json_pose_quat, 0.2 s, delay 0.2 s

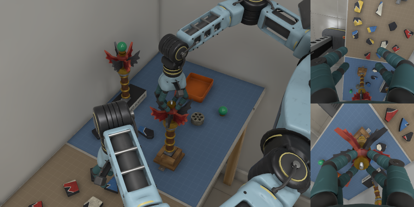R 464 -52 293, 0 0 -100, 70 71 0, 17, tips 19 -16 131, 19 17 131, -19 16 131, -19 -16 131. L 403 330 370, 0 0 -100, 99 15 0, 56, tips 18 36 131, 19 -36 131, -19 -36 131, -19 36 131. Base. Camera 75 723 1107, 37 -63 -68, -87 -50 0
{"right": {"position": [0.464, -0.052, 0.293], "rotation": [0.000, 0.378, 0.926, 0.001], "gripper": 0.017, "thumb": [0.019, -0.016, 0.131], "index": [0.019, 0.017, 0.131], "middle": [-0.019, 0.016, 0.131], "ring": [-0.019, -0.016, 0.131]}, "left": {"position": [0.403, 0.330, 0.370], "rotation": [0.001, 0.651, 0.759, -0.001], "gripper": 0.056, "thumb": [0.018, 0.036, 0.131], "index": [0.019, -0.036, 0.131], "middle": [-0.019, -0.036, 0.131], "ring": [-0.019, 0.036, 0.131]}, "base": [0.000, 0.000, 0.000]}

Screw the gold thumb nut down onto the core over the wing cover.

{"right": {"position": [0.463, -0.052, 0.293], "rotation": [0.000, 0.382, 0.924, 0.000], "gripper": 0.005, "thumb": [0.019, -0.010, 0.131], "index": [0.019, 0.011, 0.131], "middle": [-0.019, 0.011, 0.131], "ring": [-0.019, -0.010, 0.131]}, "left": {"thumb": [0.018, 0.037, 0.131], "index": [0.019, -0.037, 0.131], "middle": [-0.019, -0.035, 0.131], "ring": [-0.019, 0.035, 0.131]}}
